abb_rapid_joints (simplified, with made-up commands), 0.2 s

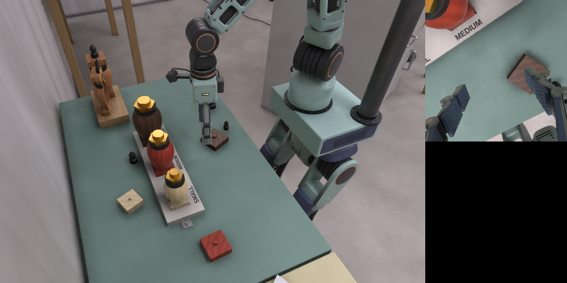R joints -25 7 -28 129 5 45 10, 375 -10 1027, 0 1 -100, -29 -96 -1, 86. Torso joints 400. Base. Camera 633 652 1673, -28 -65 -70, -92 40 0
MoveAbsJ [-24.8,6.9,-28.3,128.6,5.1,45.3,10.1], v10, fine, tool0;
g_MoveTo 85.7;
Set_torso [400.5];
Set_base [0.0,0.0,0.0];

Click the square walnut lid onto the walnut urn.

MoveAbsJ [-19.9,4.9,-27.5,133.5,3.7,42.4,-16.8], v200, fine, tool0;
